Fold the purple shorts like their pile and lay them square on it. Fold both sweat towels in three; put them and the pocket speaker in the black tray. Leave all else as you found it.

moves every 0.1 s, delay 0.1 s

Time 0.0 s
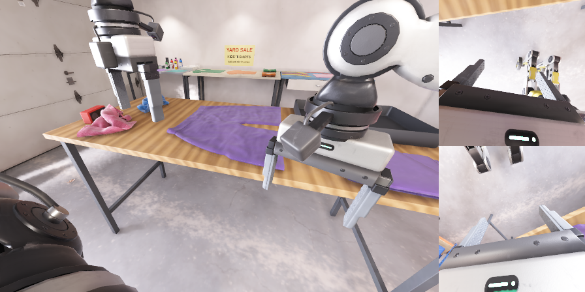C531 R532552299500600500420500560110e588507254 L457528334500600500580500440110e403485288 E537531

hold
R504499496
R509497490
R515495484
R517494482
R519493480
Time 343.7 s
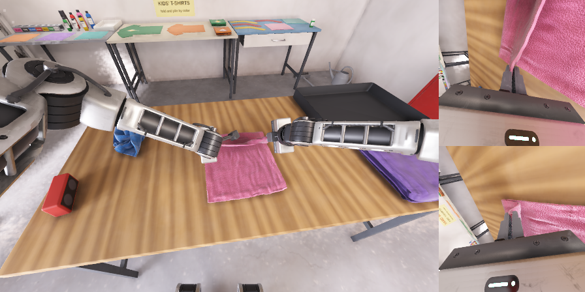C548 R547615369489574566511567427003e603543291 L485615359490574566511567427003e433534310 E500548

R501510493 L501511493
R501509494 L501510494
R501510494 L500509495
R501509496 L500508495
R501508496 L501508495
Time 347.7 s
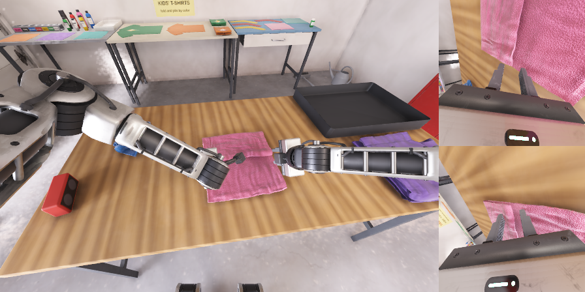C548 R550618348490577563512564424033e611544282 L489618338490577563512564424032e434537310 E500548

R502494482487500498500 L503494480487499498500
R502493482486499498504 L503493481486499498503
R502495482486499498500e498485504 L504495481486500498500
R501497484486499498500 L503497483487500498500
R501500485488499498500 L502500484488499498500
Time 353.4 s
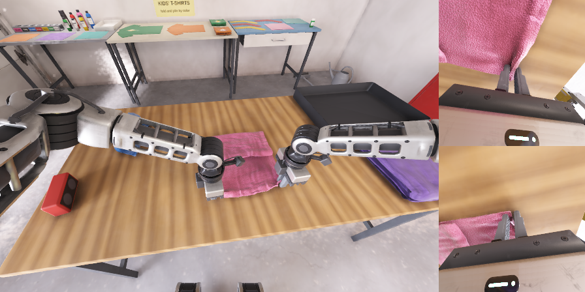C548 R552628326500600500518500402011e605540290 L493628315500600500518500402011e427544308 E500548

R500503503 L499503504
hold
hold
hold
R500502501
hold
hold
R500503501
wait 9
R500502501
hold
hold
R501503501
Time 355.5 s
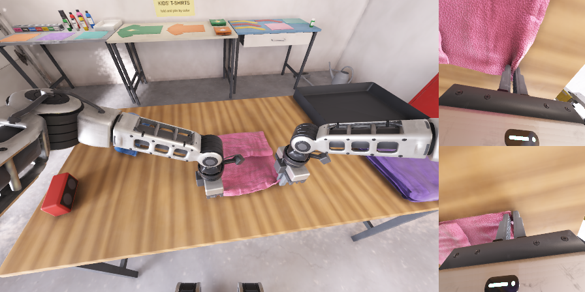C548 R552628327499600500518500402008e605540291 L493628316501600499518499402006e427544308 E500548

hold
hold
hold
L499504501
hold
L499503501
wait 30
R500499502 L499501502501500501500
R500496502 L499497502
R500493502501500499495 L499494502
R500491502 L499491502501500500500
R500490503501500500500 L500490503
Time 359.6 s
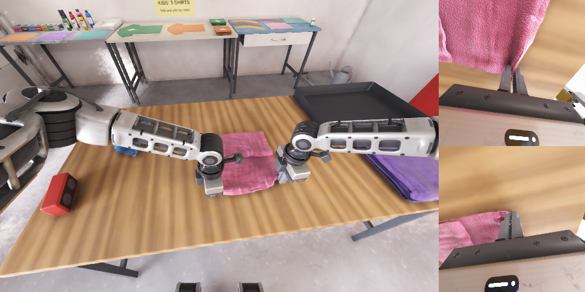C548 R552626327500600501518501402002e605539290 L492626316500600500518500402006e427543308 E500548

R500490503 L500490503501500501500
R500490503501500500500 L499490503501500501500
R500490503 L499490504
R500489504501500500500 L499490505501500500500
R499488505 L500489505
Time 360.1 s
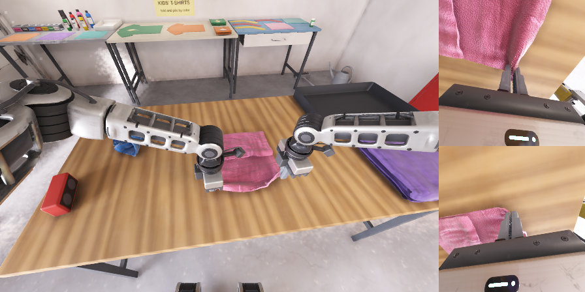C548 R552621329500600502518502402002e606537290 L492621318499600502518502402006e426539309 E500548

R499488506501500500500 L499488506501501501500
R499488507 L499488507502501501500
R499488508501500500500 L499488508
R499487510502501500500 L498487510501500500500
R499487511 L498487512501500500500
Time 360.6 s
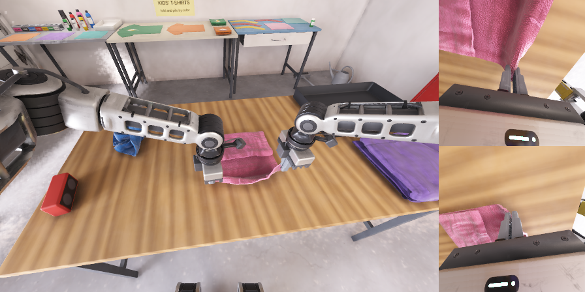C548 R551614332500600504518504402002e606534290 L491614322498600505517505402006e425536309 E500548

R499488512501500501500 L498487513501500500500
R498488513501500501500 L498488513501500500500
R498489514 L498489514501500500500
R498490514502500500500 L498490515502500500500e502490501
R498491514502500500500e494493506 L498491516e503491501
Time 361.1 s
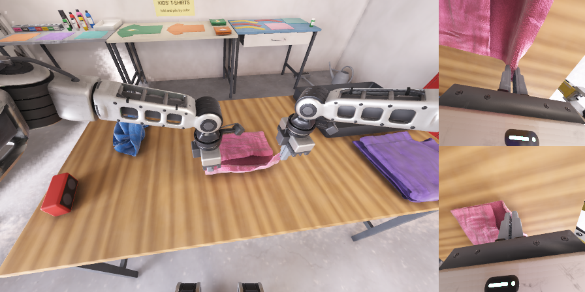C548 R551608339499600506517506402002e604532292 L490608329498600507517507402006e424532309 E500548

R498491516502500500500 L498491516502500501500e500494500
R498491517502501500500 L497492517502501501500
R497492518502501500500 L497492518502501500500
R498493519502500500500 L498492519502500500500
R497495519502500500500 L497494520502500500500
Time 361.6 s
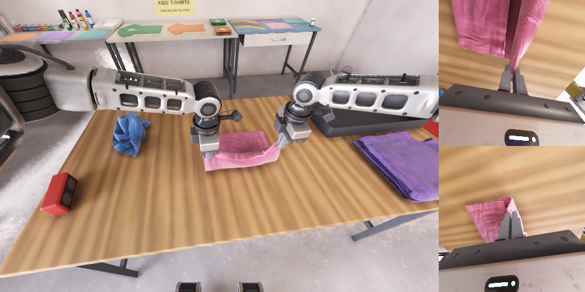C548 R549603348499600509516509402002e601529295 L489603338498599510516510402006e425529309 E500548

R497496519502501501500 L498497520502501501500
R497498519502501501500 L498499520502500501500
R498501518503500500500 L498501519502500500500
R498503518503500500500 L497503519502500500500
R498505519 L497504520502501500500
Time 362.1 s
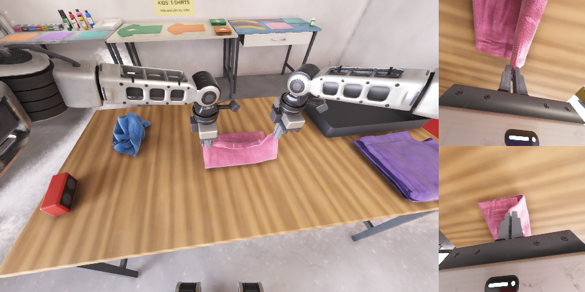C548 R548602358499599513516513402002e596530298 L487602349497599513516513402006e427529310 E500548

R497506519502500500500 L498506520502501500500
R497507519502500500500 L497507519502500500500e507501501
R498507518502501500500 L497507518502500501500e508503501
R498508516502501501500 L498507517503500500500e506506501
R498509515502501501500e490506505 L498510515502501500500e507507501
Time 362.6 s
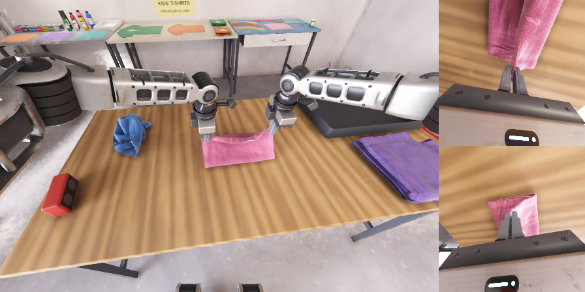C548 R547606368498599516515516402002e589533302 L486606359497599516515517403006e430531310 E500548

R498508514503500500500 L498509515502501500500
R498510513 L498510514
R499512512502501500500 L498512513502500501500
R498512512 L499512512
R499512510 L498512511502500500500
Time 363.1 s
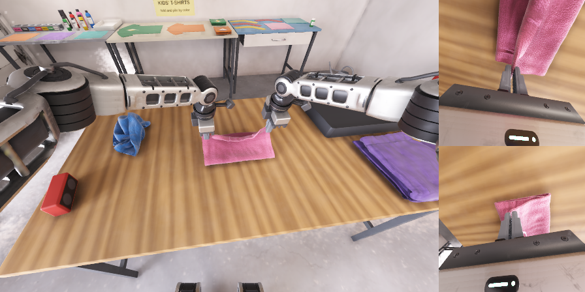C548 R546611375498598519513519403002e583536305 L485611366496598519514520403006e435535310 E500548

R499512509501500500500 L499511510
R499511508502500500500 L499512508
R499511506 L499511506
R499510505 L499510505
R499509504 L500508505
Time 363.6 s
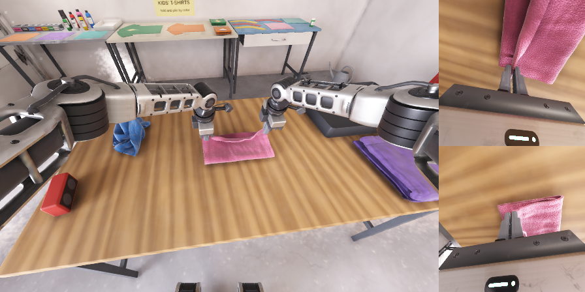C548 R545617379498598521514521403002e578541306 L484617370496598520514521403006e438540310 E500548

R500508504 L500508504
R500508504 L500508503
R499508503 L499508503
R499507503 L499507503
R500506502 L500507502
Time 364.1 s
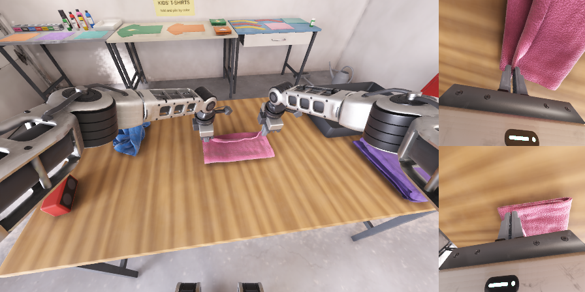C548 R545621381498598521513521403002e574544307 L484622373497598521514521403006e441544310 E500548

R500506502 L500506501
R500506501 L500505501
L500503501
hold
hold
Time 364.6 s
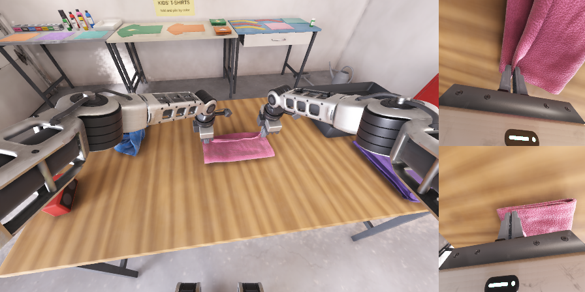C548 R545624381498598521514521403002e572546307 L484624373497598521514521403006e443546309 E500548

R500500501500500500510
R500499501500500500505 L500500501501501500500
R500499501501500500503 L500499502501501500505
R500498502 L499497502501500500500
R500498503502500501508 L499497502502500501507
R499497503502500501500 L499497503502500501500
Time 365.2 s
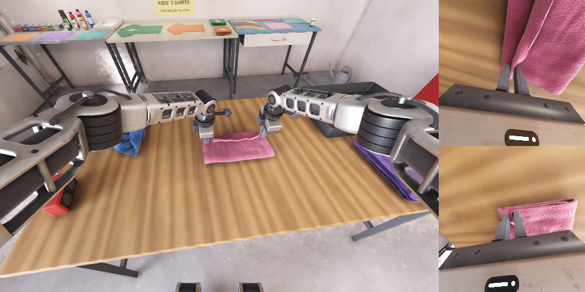C548 R545623382498598521514522403010e572546307 L484624374497598522514522403011e443545309 E500548

R500497503502500501508 L500497503502500500509
R500497505503500500500 L500497504503500500500
R499497505503500500510 L500497505503500500509
R499498505503500501500 L500497506504500500500
R499498506504500501503 L499498506504500500504
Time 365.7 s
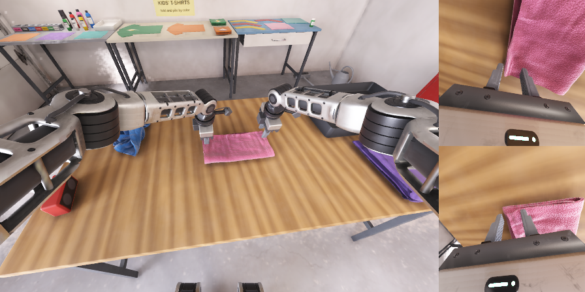C548 R544622384497597526513526404037e573546307 L484622376496596526513527405036e442544310 E500548

R499499507505500501500 L499499506504501501500
R499498508505500501500 L499499508505501501500
R499499510506500501500 L499499510506500501500
R498499511507500501500e499498501 L498499511507500501500
R498500511507500501500 L499499511507500501500
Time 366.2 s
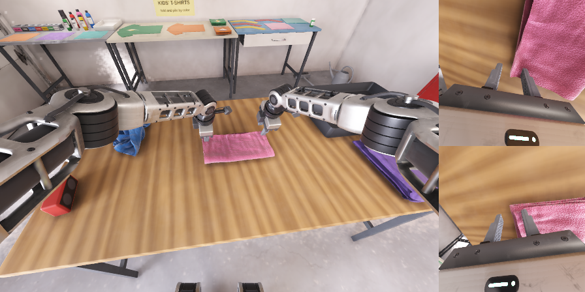C548 R544621388495594534513535407040e574546307 L483621380495594535512535407040e442544310 E500548

R498498511506500501500 L499499510506500501500
R499499507504500500500 L499499507504500500500
R500498504 L499498504502500500500
R500495501501500500500 L499495502
R500491501 L500492501e500491502
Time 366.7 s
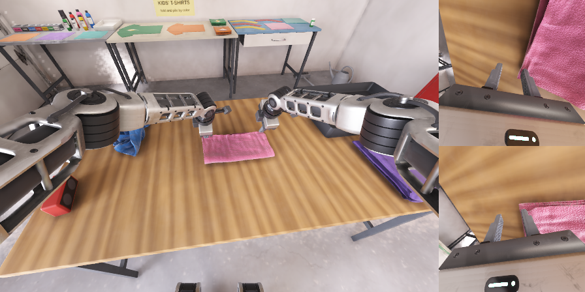C548 R543621393494590542512543411040e573546307 L483621384494590543512543411040e442544310 E500548

R501489500 L500489500e498488502
R500487500 L500486500e496491502
R500485500 L500485500
R500485500 L500485500
R500485500 L500485500
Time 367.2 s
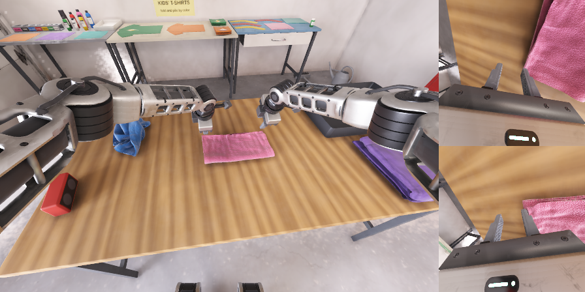C548 R543614393494590543512543411040e575542307 L483615384494590543512544411040e441540310 E500548

R500486500 L500485500
R500487500 L500486500
R500488500 L500489500
hold
R500498500 L499498500
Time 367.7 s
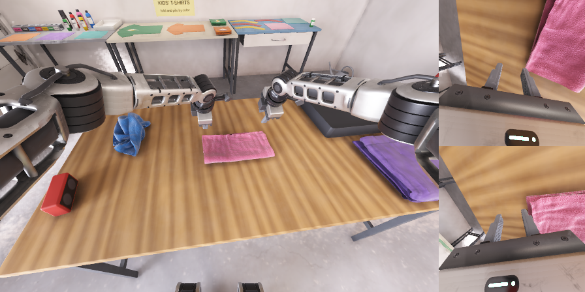C548 R543607393494590543512543411040e578539307 L483607384494590543512544411040e438536311 E500548

L500500500
hold
B500500501
B500500510
B500500526
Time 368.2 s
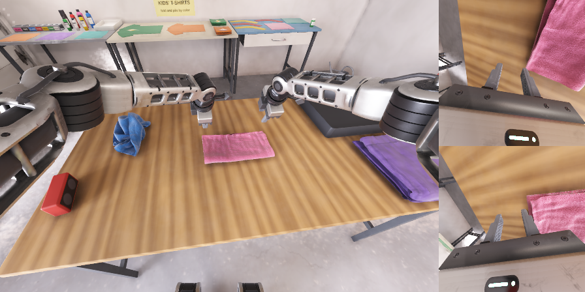C548 R543606393494590543512543411040e578538307 L483607384494590543512544411040e438535311 E500548

R498500500 L498500500 B500500544
R497500500 L497500500 B500500557
L498500500 B500500564
R499500500 B500500563
B500500557
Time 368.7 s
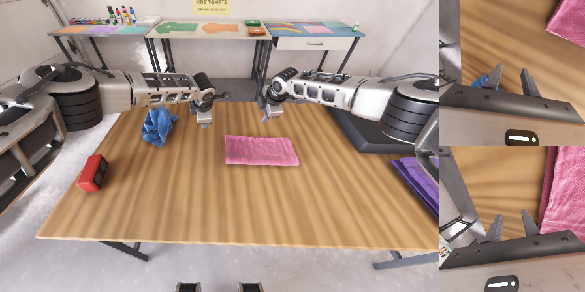C548 R543607393494590543512543411040e579538305 L482607384494590543512544411040e440535312 E500548

R501500500 B500500545
B500500529
R502500500
R503500500 L502500500
L502500500
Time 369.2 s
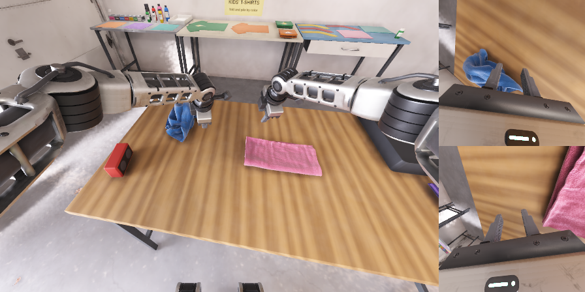C548 R543607393494590543512543411040e577538307 L482607384494590543512544411040e438535311 E500548

hold
hold
hold
hold
L498498500500503501500
L496496500501506503500
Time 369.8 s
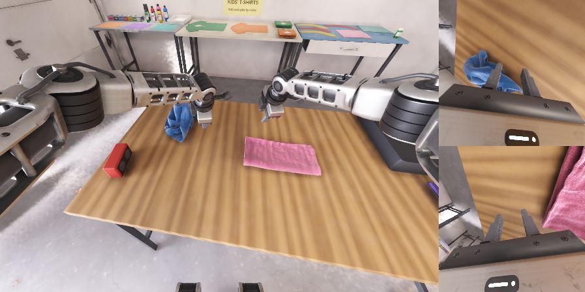C548 R543607393494590543512543411040e578538307 L483607384494590543512544411040e438535311 E500548

L494495500501508504500
L494495500501509504500
L493495501501510504500
L493494501501511504500
L492494500501512505500
